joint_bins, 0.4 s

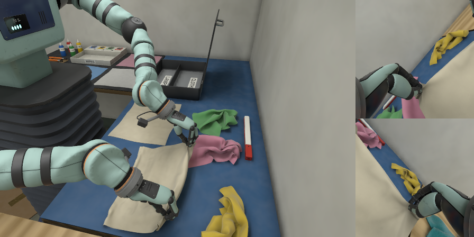R joints 31 42 -42 80 33 -50 58, 563 -272 59, 15 0 -99, 99 3 15, 0, tips 13 37 102, 18 47 104, 3 46 103. L joints 67 10 -86 59 32 -65 110, 574 -44 82, 24 -1 -97, -97 6 -24, 0, tips 12 -33 104, 18 -39 105, 6 -38 105. Torso joints 356. Base. Camera 662 -528 527, -21 79 -58, 97 25 0

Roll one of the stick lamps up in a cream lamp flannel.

131 126 129 122 126 133 125 0 128 128 128 128 128 128 128 128 128 130 128 128 123 122 135 128 0 128 128 128 128 128 128 128 128 128 128 128 128 128
